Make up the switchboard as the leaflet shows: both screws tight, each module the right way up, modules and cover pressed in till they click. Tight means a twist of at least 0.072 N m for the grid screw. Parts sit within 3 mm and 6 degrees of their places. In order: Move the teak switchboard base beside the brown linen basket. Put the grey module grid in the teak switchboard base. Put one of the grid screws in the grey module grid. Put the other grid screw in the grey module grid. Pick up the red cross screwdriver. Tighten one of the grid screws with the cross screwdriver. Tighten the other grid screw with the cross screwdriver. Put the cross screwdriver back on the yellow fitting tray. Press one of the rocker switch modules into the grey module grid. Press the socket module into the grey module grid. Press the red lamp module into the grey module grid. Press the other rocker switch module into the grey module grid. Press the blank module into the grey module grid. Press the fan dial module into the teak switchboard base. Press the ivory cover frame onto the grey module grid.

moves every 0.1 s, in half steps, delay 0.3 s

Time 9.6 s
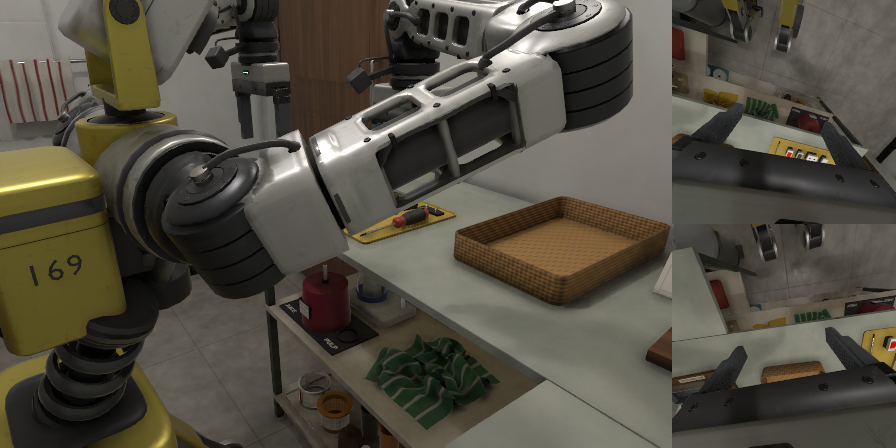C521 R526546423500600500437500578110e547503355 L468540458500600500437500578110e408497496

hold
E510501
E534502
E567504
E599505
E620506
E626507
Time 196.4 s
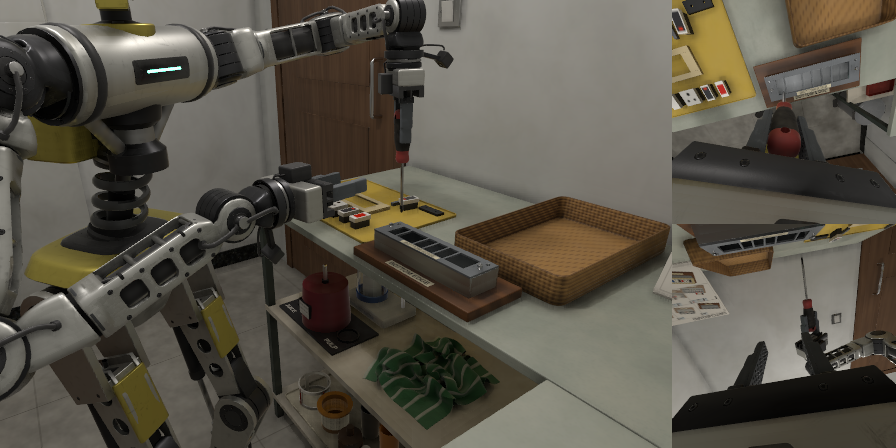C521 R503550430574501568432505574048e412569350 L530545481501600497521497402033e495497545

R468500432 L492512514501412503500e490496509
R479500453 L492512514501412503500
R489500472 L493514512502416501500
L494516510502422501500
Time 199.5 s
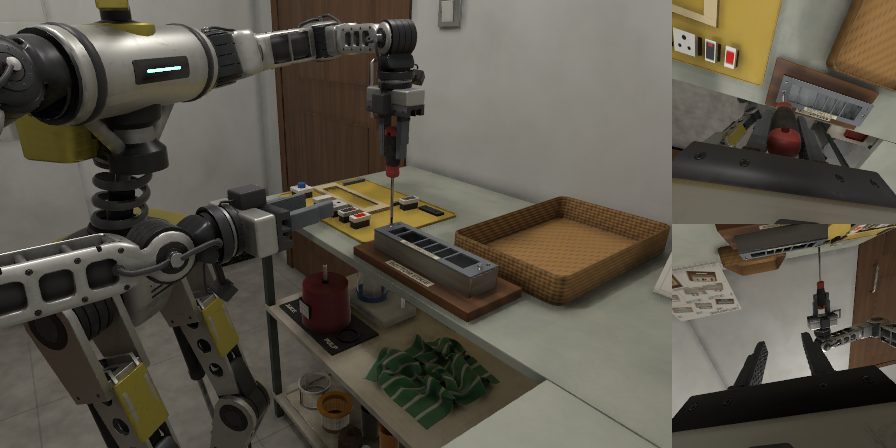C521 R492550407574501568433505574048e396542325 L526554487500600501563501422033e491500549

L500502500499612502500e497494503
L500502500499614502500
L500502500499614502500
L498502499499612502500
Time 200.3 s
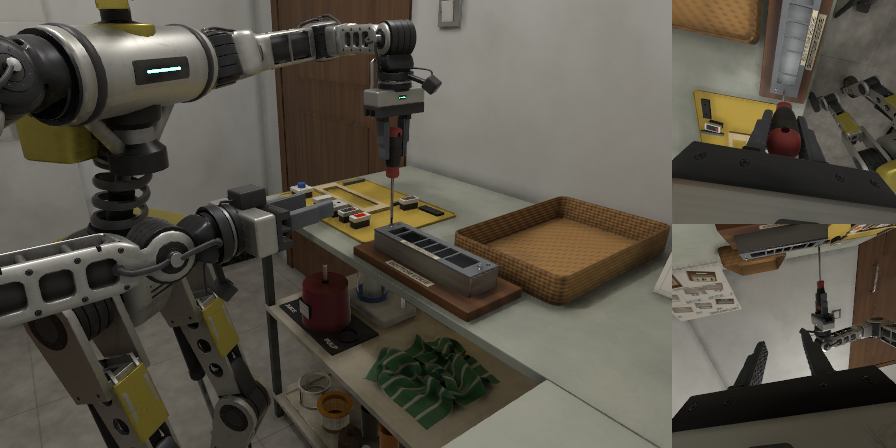C521 R492550407574501568433505574048e396542325 L526554486501600501410501456033e491500549

L500502500499612502500
R500500500 L500502500499614502500
L500502500499614502500
L500502500499612502500e501500498
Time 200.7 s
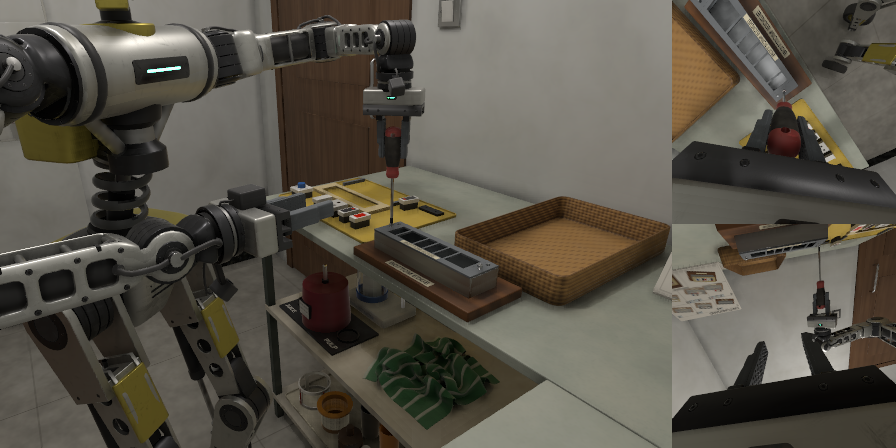C521 R492550407574501568433505574048e396542325 L526554486501600501408500538033e491501549

L500502500499612502500
L500502500499612502500
L498502499499606502500
L498502499499566502500
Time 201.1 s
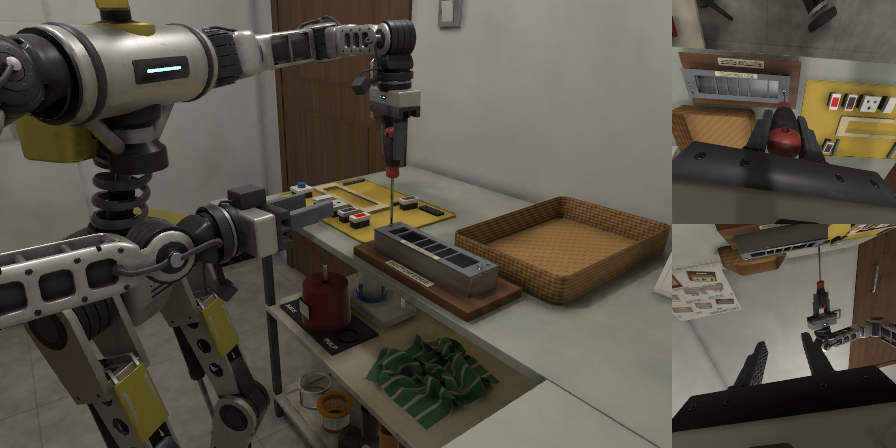C521 R492550407574501568433505574048e396542325 L526554486501600501467500594033e491501549

L500502500499524502500
hold
hold
L497494501500488500500
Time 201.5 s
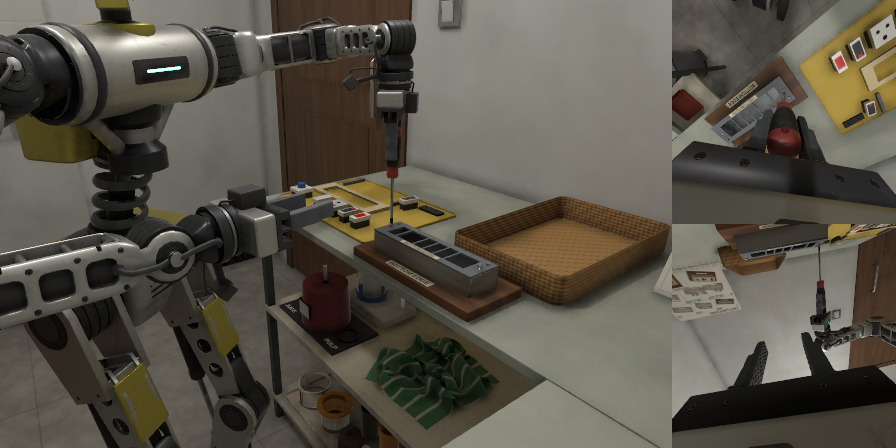C521 R492550407574501568433505574048e396542325 L526554486501600501527499596033e491502549

L497488501500470500500e497490501
L497488501499434502500e497490503
L500494500499400502500e500496500
L502500501500384500500
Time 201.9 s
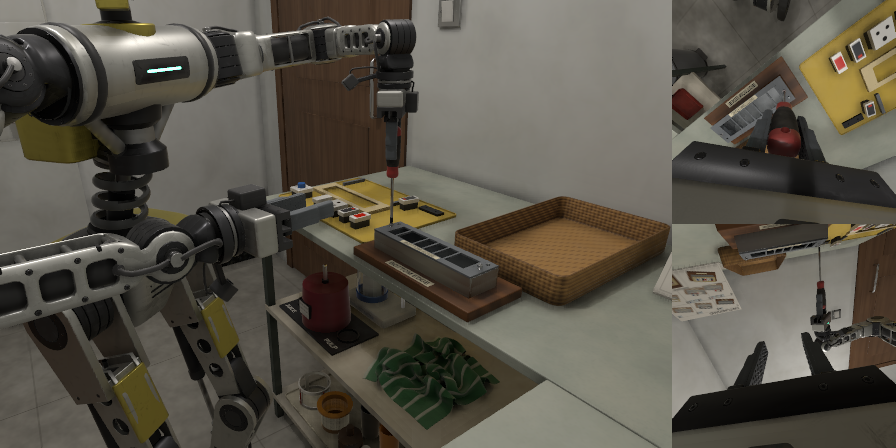C521 R492550407574501568433505574048e396542325 L526553487500600500522499598033e491502549

L500500500501382498500
L500498500501382498500
L500498500500382500500e501496498
L500500500500382500500
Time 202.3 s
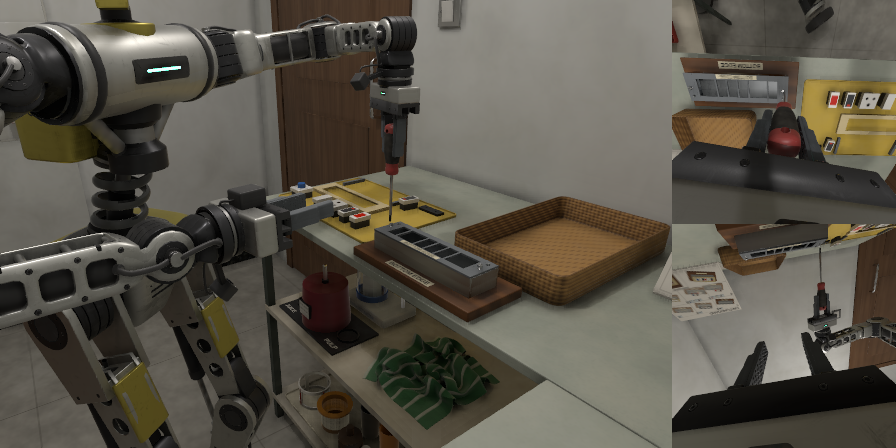C521 R492550407574501568433505574048e396542325 L526552487499600500461500592033e491501549

L500500500500384500500
L500500500500384500500
L500500500500382500500e497494503
L500500500501382498500
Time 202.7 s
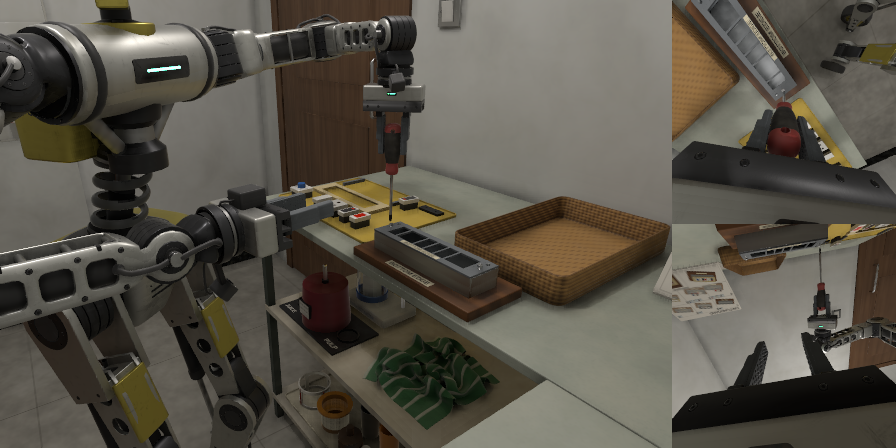C521 R492550407574501568433505574048e396542325 L526552487500600500402500518033e491501549

L501498498501382498500
L500500500500382500500
L500500500500382500500
L500498500500382500500e501494498
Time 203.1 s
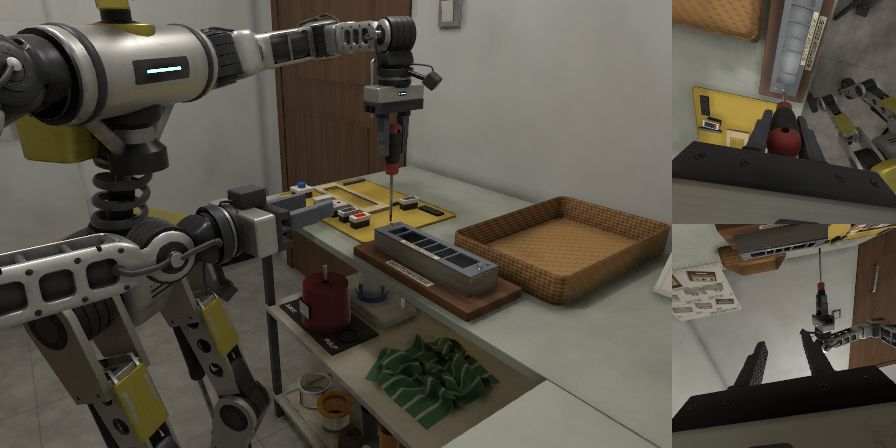C521 R492550407574501568433505574048e396542325 L526552487500600500417500444033e491500550

L500498500500382500500
L500500500500382500500
L499502502500382500500
L500500500500382500500e501496498
